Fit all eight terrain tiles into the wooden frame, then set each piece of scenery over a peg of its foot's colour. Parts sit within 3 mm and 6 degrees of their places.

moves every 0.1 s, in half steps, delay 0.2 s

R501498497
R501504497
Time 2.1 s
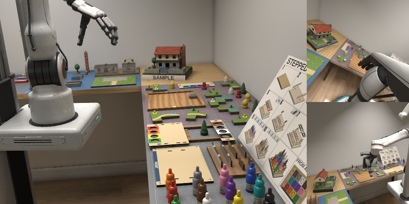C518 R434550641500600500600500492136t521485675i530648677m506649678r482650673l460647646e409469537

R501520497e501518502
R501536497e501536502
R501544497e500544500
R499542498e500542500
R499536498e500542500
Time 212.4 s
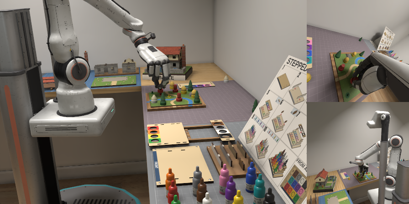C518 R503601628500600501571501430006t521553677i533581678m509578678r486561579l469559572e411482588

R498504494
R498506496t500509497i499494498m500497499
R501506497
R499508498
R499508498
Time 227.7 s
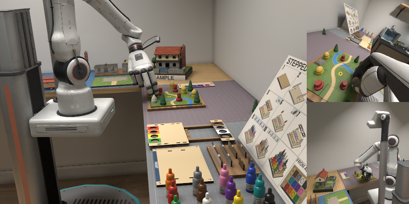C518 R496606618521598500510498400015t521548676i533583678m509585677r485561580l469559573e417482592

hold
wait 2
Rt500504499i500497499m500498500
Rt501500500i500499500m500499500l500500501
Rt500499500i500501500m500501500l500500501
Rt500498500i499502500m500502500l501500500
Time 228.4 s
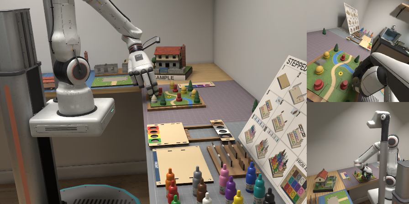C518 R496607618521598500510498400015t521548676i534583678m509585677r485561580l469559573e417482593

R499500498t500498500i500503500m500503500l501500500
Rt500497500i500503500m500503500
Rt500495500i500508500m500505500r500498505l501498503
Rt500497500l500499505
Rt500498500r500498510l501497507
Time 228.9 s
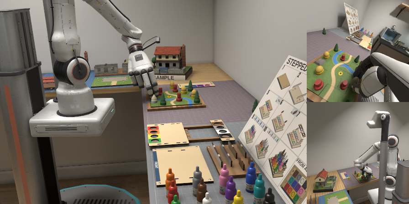C518 R496607618521598500510498400021t521545676i534585678m509588678r485561579l469559573e417482593

Rr500499507l500499503
Rr500500505l501500502
Rt500499500r500500503l501500502
Rr500500503
Rl500500502
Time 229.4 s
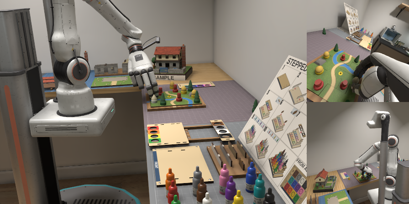C518 R496607618521598500510498400030t521541676i533593678m509592678r486558590l469557579e417482593

Rr500499502l500500502
R501484497t500496500i500503499m500504500l500500502
R501460497
R519444488i500503500l501499501
R549444473500496500500l501499501
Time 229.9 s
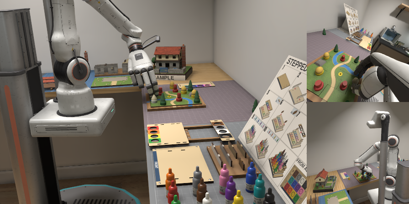C518 R496604618521598500510498400034t521539676i533594678m509594678r486557593l469556583e416482592

R576460460500492500500
R594482450500490500500l501500501
R600496448499490498500
R602500447499490498500
R601498445499490498500
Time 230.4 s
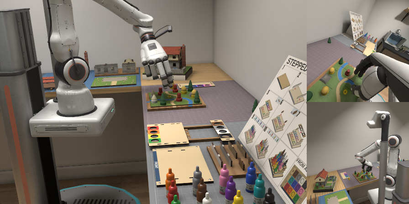C518 R511594610520598502515499401039t521537676i533596678m509596678r486557594l470556584e414482590

R603498445498490496500
R602500447500492496500
R602500447500490496500
R602500447498490496500
R602498447498490496500
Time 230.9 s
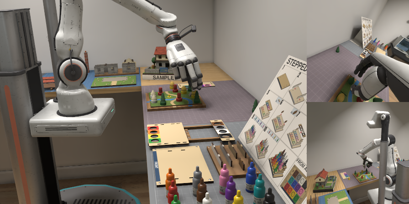C518 R542594595519598506525501403039t521536676i533596678m509596678r486557594l470556584e428483595

R602500447498490496500
R603500447500490496500
R602500447500490496500
R600498448498490496500
R600498448498490496500
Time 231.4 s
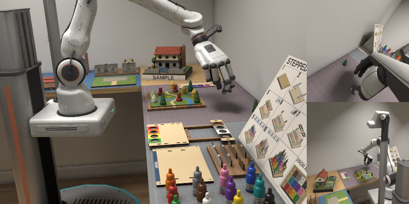C518 R571594581518598509535502406039t521536676i533596678m509596678r486557594l470556584e447488595

R600498448500492496500
R578508459500494496500
R544522475498496496500
R519522488498498496500
R506510498
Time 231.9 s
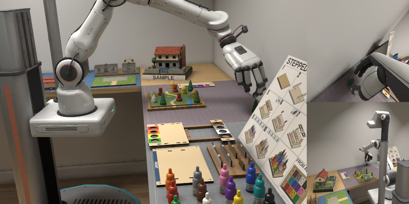C518 R595596569518598510542502409039t521536676i533596678m509596678r486557594l470556584e466498591

hold
hold
hold
hold
hold
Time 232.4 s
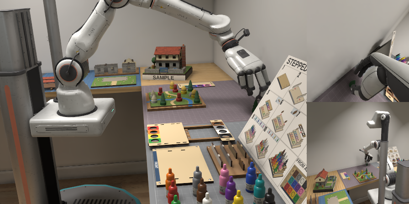C518 R596598568519598510543501410039t521536676i533596678m509596678r486557594l470556584e469500590

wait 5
R496514502t500504500i500495500m500495500
R496532502
R496542502i500495500m500495500
R497542499t500503500i500495500m500495500
R497534499t500503500i500495500m500495500
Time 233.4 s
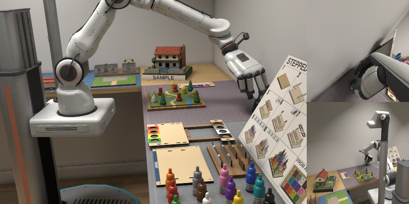C518 R596603568519598510543501410031t521540676i533592678m509592678r486557594l470556584e470500591

R497522499500500500500t500503500i500495500m500495500
Rt500504500i500495500m500495500
R497502499i500495500m500495500
Rt500504500i500494500m500495500
Rt500504500i500494500m500495500
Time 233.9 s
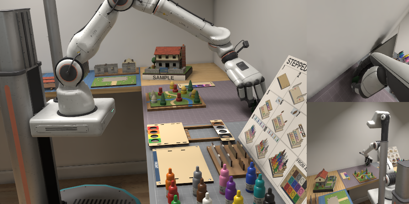C518 R596610568519598510543501410019t521544676i533585678m509585678r486557594l470556584e472502591

Rt500499500i500497500m499500500
Rt500503499i500499499m500499499
Rt501508498i499498498m500497498r500501496l500500497
Rr500500496l501500496
Rt501506499r500500496
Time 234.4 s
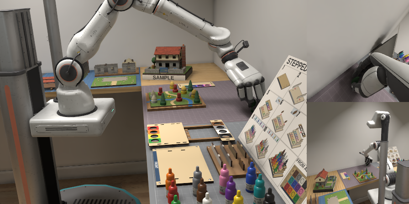C518 R596610568519598510543501410015t521545676i534581678m509582678r486557594l470556584e472502591

Ri499497499r500500496l501501496
Rr500501496
Rt500506498r500501496l501501497
Ri500496499r500501496l500501497
Rr500501496l500501497
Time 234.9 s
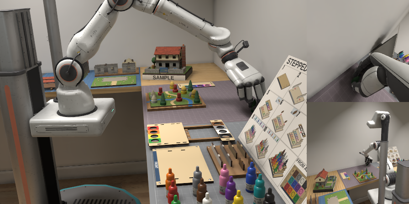C518 R596610568519598510543501410014t522546676i533582678m509582678r486558587l470557578e472502591

Rt501506499m499496498r500501496l500501497
R498494501i499496499r500501496l500501497
R498470501t501507499m500495498
R496442502500498500500i499495498r499502498l500501498
R482418509500488500500t501508498i499494498m500495498
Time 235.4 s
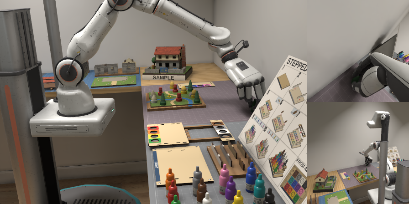C518 R596609568518598510543501410013t521547676i534581678m508582678r486559581l469559574e472502591

R462414522500476500500r499502499
R434442540500458500500t501509498
R414480555501444502500
R411500556501444502500
R418500553502446499500m500494498
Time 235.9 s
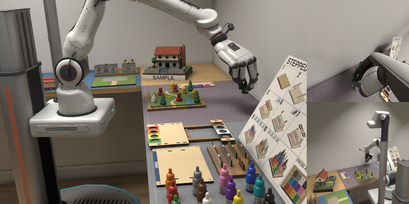C518 R585592575516598513564500423013t521547676i534581678m509581678r485561579l469559572e457492591

R427500548502452499500
R436500539503460501500
R444500536503462503500
R445500535503464501500
R445500535503466501500
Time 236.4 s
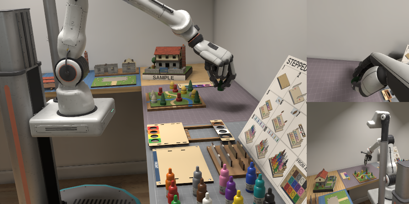C518 R565592589509598518591499459013t521547677i534581678m509581678r485561579l469559572e436484590

R445500535503466501500
R447500535503464501500
R445500535501462502500
R437498541502458504500
R431500548503456503500
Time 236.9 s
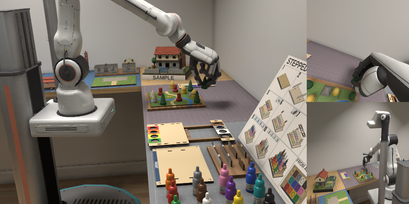C518 R550592599503598520600499491013t521547677i534581678m509581678r485561579l469559572e425482591

R423500554503450501500
R412500560503442501500t502509497
R409500568503436503500
R415500572503434503500
R421500576503434503500
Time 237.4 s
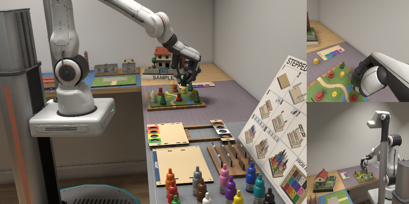C518 R529592614493598518592499538013t522547676i534581678m509581678r485561579l469559572e414482591

R422500578502434506500
R418500568502440506500
R408500551504448505500
R418514532504460505500
R448538515502478504500
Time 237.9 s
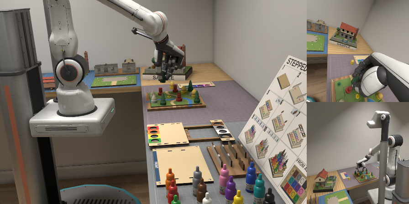C518 R506591633484598511555500584012t522547676i534581678m509581678r485561579l469559572e411482591

R476550505502490504500
R492542501
R497526499
hold
hold
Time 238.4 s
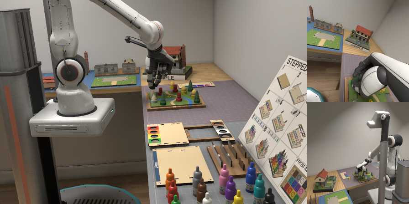C518 R496600636481598509541500591012t522547676i534581678m509581678r485561579l469559572e413482591

hold
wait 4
R499500498501500497500
R497502497506500493500
R494502496507502491500
R494502496506502489500
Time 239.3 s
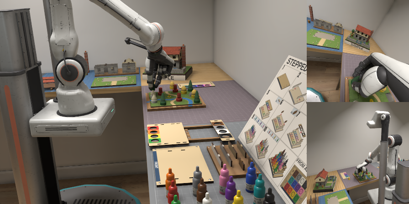C518 R496602636482598509541499591012t522547676i534581678m509581678r485561579l469559572e413482591

R495502498506500489500
R495504498
R497508497503500497500
R499510498m499494497
R499510498
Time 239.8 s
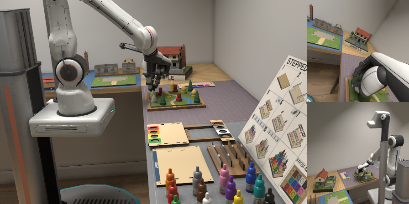C518 R495603636490598515542490590012t522547676i534581678m509581678r485561579l469559572e409482591

R500510500
R499508498
hold
hold
hold
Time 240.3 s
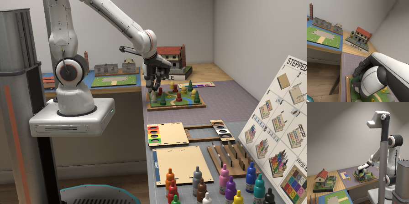C518 R495605636491598516542489590012t522547676i534581678m508580678r485561579l469559572e411482591

hold
hold
R502500499
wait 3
Rt500504499i499497499m500497498
Rt501500500i500499500m500499500
Rt500499500i500501500m500501500
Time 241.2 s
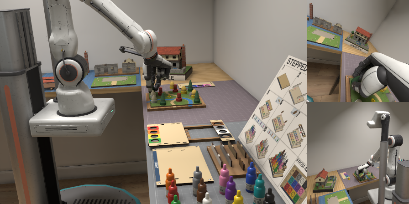C518 R495605636491598516542489590012t522547676i534581678m508580678r485561579l469559572e411482591

Rt500499500i500502500m500502500
Rt500498500i500503500m500503500
Rt500497500i500503500m500503500
Rt500493500i500510500m500510500r500500504l501498504
Rt499495500i500508500r500498505l500498504
Rt499498500r500497510l501497508
